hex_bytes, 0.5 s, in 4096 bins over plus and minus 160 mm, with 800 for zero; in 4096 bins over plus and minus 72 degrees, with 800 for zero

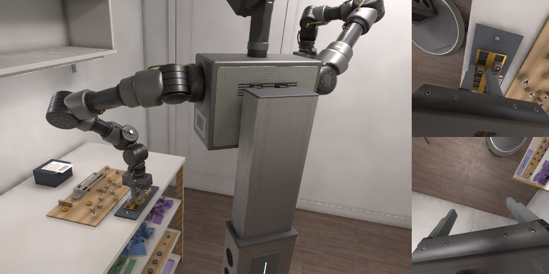R 482 251 1386, 0 100 0, -96 0 -30, 110. L -249 705 961, 0 100 0, -97 0 24, 24. Base. Camera 742, 2 39 92, 100 -4 0

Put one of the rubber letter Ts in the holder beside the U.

8008008008008008000006FBC17688804800A11C7A800800800
